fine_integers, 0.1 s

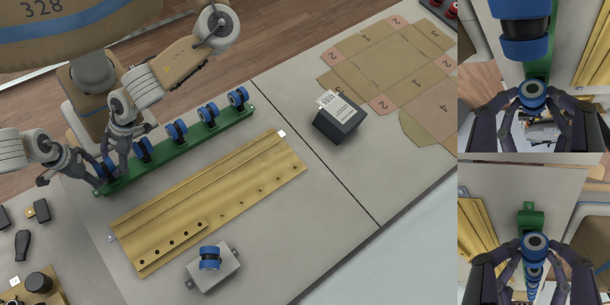R 279 -128 77, 1 38 -93, -100 0 -2, 45, tips 0 -29 145, 0 32 146. L 280 -91 78, 1 -38 -92, 100 -1 1, 45, tips 0 29 145, 0 -32 147. Base. Camera 746 -135 942, -33 34 -88, 58 81 9
27937,-12795,7729,-20065,20010,3763,4474,0,-2929,14537,0,3205,14634,27963,-9062,7792,20105,19947,-3854,4470,0,2905,14493,0,-3225,14673,0,0,0

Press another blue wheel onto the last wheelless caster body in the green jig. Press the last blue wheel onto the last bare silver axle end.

27912,-12837,7886,-20062,20023,3778,6284,0,-4429,14537,0,4505,14634,28033,-9073,7951,20103,19957,-3870,6224,0,4405,14593,0,-4425,14673,-1,5,1
